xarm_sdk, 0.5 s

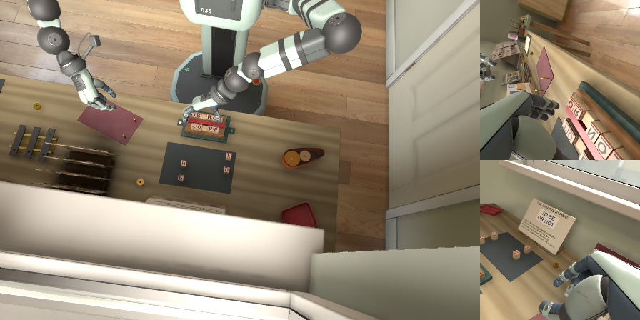R 475 -247 167, -11 52 -85, 98 22 1, 13, tips 12 21 104, 13 58 105, 6 36 63, -8 34 55. L 439 2 62, 39 4 -92, -4 100 3, 81, tips 13 13 102, 18 -91 103, 3 -92 104, -11 -92 101. Base. Camera 857 101 1026, -30 4 -95, -14 99 8
right.set_servo_cartesian([475.2, -247.1, 167.4, 179.6, -31.9, 103.0])
right.set_gripper_position(140)
right.move_thumb(12.4, 21.2, 104.2)
right.move_index(12.7, 58.1, 105.2)
right.move_middle(5.6, 36.2, 62.6)
right.move_ring(-8.0, 34.2, 55.1)
left.set_servo_cartesian([439.1, 1.6, 61.6, 178.4, 23.2, -178.4])
left.set_gripper_position(850)
left.move_thumb(12.8, 12.8, 102.2)
left.move_index(17.5, -91.2, 103.4)
left.move_middle(3.3, -91.9, 104.4)
left.move_ring(-10.6, -92.0, 101.1)
base.move(0.0, 0.0, 0.0)

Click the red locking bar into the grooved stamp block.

right.set_servo_cartesian([475.1, -247.5, 167.3, 179.6, -31.9, 103.0])
right.set_gripper_position(141)
right.move_thumb(12.3, 21.4, 104.2)
right.move_index(12.2, 58.1, 105.7)
right.move_middle(5.5, 36.3, 62.7)
right.move_ring(-8.0, 34.0, 55.0)
left.set_servo_cartesian([440.4, 9.2, 54.9, 180.8, 13.6, -177.5])
left.move_thumb(12.8, 13.0, 102.1)
left.move_index(17.4, -91.5, 103.4)
left.move_middle(3.3, -92.2, 104.3)
left.move_ring(-10.5, -92.1, 101.0)
base.move(0.0, 0.1, 0.0)
